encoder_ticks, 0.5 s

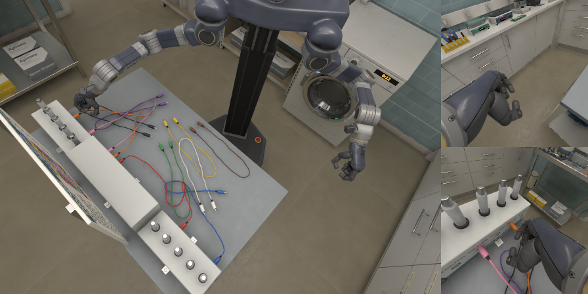R joints 90 61 -71 84 30 -80 87, 426 -628 79, 35 6 -93, -9 -99 -10, 10, tips 18 30 106, 17 65 108, 6 44 74, -10 40 66, -21 39 59. L joints 101 63 -81 113 59 -65 51, 443 399 131, 24 -35 -91, -82 -57 0, 9, tips 17 -30 106, 18 -65 108, 7 -43 74, -10 -40 66, -21 -39 60. Torso joints 581. Base. Camera 920 -46 982, -48 -2 -88, -22 97 10
3069,2745,1236,3000,2390,1135,3042,10,18,30,106,17,65,108,6,44,74,-10,40,66,-21,39,59,3193,2770,1127,3334,2714,1308,2629,9,17,-30,106,18,-65,108,7,-43,74,-10,-40,66,-21,-39,60,581,0,0,2048

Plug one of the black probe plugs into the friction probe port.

3166,2714,1194,3100,2483,1235,2838,10,18,29,106,17,65,108,6,44,74,-10,40,66,-22,39,60,3194,2768,1125,3334,2712,1310,2628,9,17,-30,106,17,-64,108,7,-43,74,-10,-40,66,-21,-39,60,582,0,0,2048
